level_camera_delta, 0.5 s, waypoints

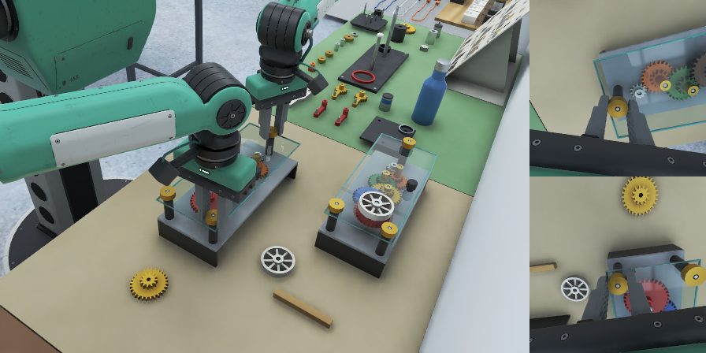R -37 499 476, -1 100 -1, -88 0 48, 24. L 56 499 718, 0 100 1, -82 0 -57, 24. Base. Camera 605, 6 65 75, 100 -9 0

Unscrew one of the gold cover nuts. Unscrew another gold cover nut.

R501500501501377500476 L499500499499382500476 B500500500
